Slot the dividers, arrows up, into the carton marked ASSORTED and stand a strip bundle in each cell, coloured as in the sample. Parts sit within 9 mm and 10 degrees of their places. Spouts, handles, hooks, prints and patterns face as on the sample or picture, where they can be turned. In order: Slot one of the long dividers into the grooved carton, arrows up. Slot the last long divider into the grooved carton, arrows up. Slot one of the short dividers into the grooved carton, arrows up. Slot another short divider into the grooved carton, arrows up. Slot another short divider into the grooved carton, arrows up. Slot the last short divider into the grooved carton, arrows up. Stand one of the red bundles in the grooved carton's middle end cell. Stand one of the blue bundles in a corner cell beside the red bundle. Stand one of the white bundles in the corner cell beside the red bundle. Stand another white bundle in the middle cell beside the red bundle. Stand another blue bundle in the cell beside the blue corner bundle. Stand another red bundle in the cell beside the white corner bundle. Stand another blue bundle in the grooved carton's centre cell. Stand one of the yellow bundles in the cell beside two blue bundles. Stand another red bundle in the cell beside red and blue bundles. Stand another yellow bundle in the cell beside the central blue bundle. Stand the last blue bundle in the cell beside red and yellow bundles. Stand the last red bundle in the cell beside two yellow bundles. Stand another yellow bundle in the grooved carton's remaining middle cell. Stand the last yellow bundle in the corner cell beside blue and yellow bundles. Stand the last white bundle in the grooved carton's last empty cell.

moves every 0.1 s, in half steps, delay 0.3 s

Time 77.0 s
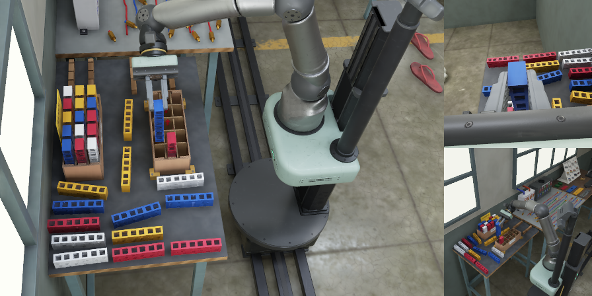C554 R489755455513542410401502486022e564695495

R500552500e474518481
R500544500
R500546500
R498554499
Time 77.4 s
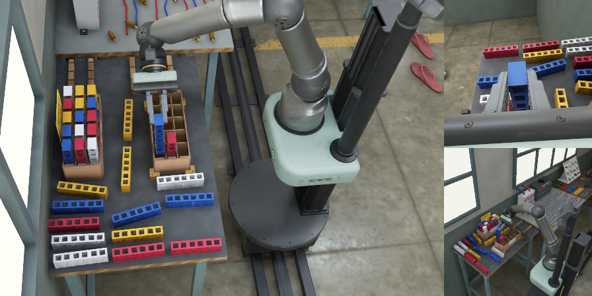C554 R489769455513542410401503487022e557699491

R498556499
R500552500
R500542500
R500530500
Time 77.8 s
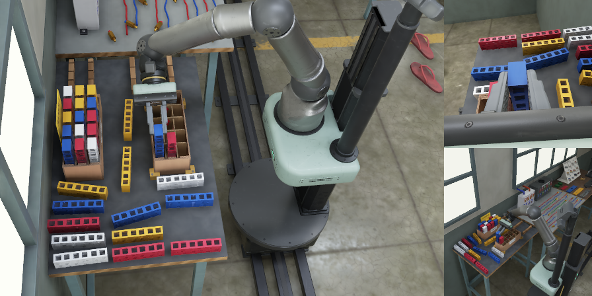C554 R489781455513542410401503487022e552702488

R499514502
R500504500
hold
hold
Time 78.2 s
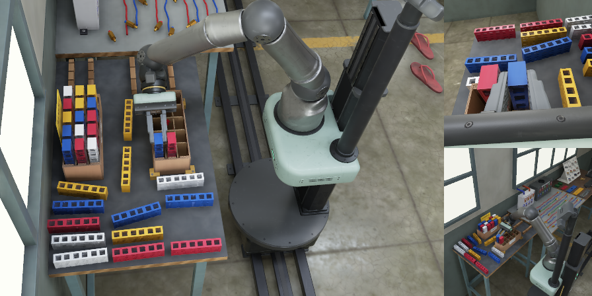C554 R489787455513542410401503487022e548705487

R500500500
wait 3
R500500500500500500510
R500500500500500500504
R499492502
R499470504
R501442504
R501418502
